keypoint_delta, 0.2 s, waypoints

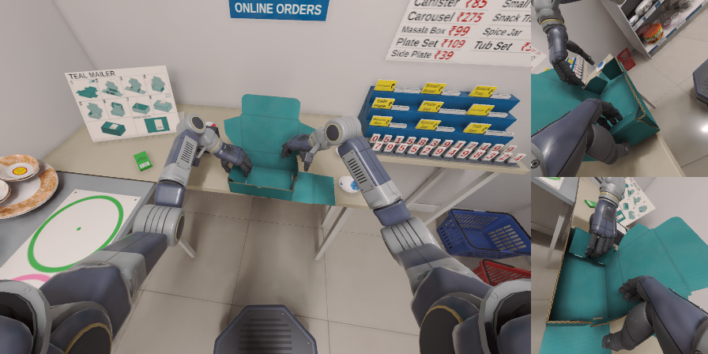R 109 503 490, 4 99 10, -74 -4 67, 78, tips 15 0 125, 21 98 126, 4 90 126, -12 91 123, -28 95 107. L -114 567 493, 1 99 10, -100 0 9, 41, tips 16 -28 124, 21 -84 125, 4 -84 125, -13 -79 122, -27 -79 109. Base. Head 0 50. Camera 1471, 0 77 64, 100 0 0

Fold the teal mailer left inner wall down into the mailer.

R497498494500502475500498523t500489499i500506499m500516500r500516499l500509495 L500500500515500498484500501t500497499i500501500m500505500r500503500l500500500
